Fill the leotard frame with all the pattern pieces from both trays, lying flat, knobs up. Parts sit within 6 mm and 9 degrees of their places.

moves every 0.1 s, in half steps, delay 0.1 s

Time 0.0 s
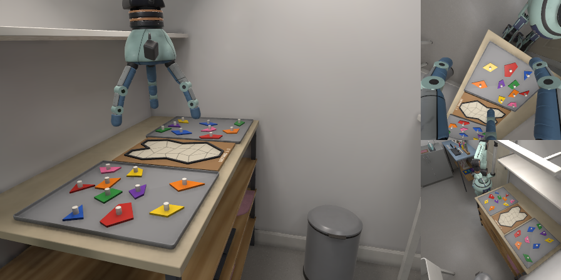C519 R474532386500600499405500530142t500418647i571541647m429541647e400459341

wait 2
B500499498
B500498496
B500497494
B500496493
B500496491
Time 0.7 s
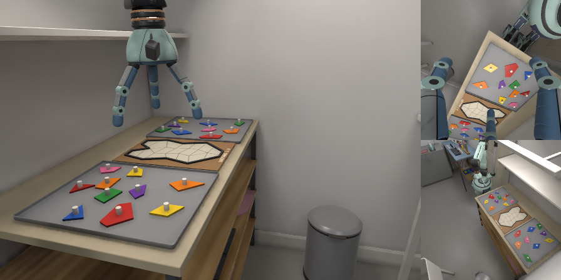C519 R476532385500600499405500531142t500418647i571541647m429541647e402459341

B500495489
B499494488
B499494487
B500493486
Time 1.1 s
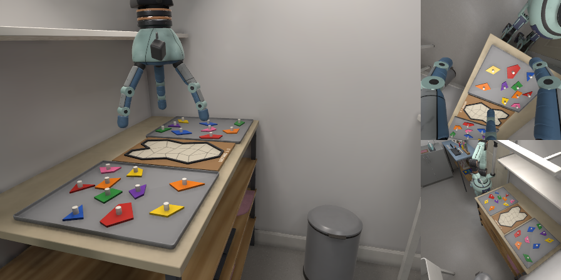C519 R480532382500600499406500534142t500418647i571541647m429541647e404459340

B500492484
B500492483
B499492483
B499492483
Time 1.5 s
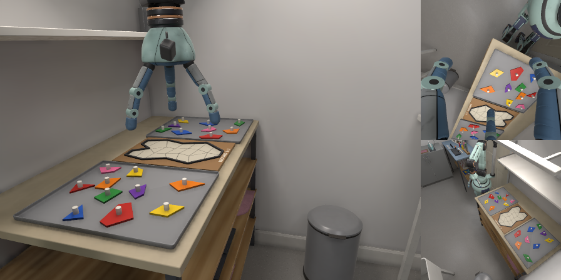C519 R485532377500600499408500539142t500418647i571541647m429541647e407459339

B500492483
B500492483
B499492484
B499492484
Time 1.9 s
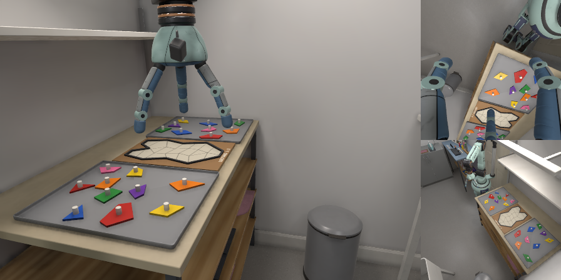C519 R490532371500600499410500544142t500418647i571541647m429541647e411459337

B500493485
B500493485
B500493486
B500494488
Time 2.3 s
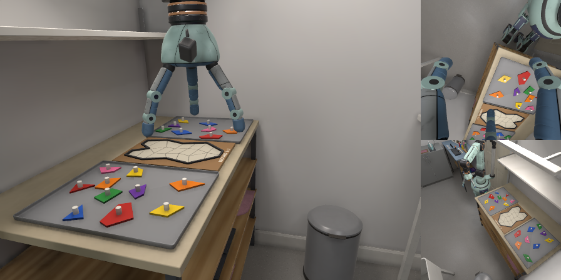C519 R495532366500600499412500548142t500418647i571541647m429541647e414459336

B500495489
B499496490
B499496492
B500497494
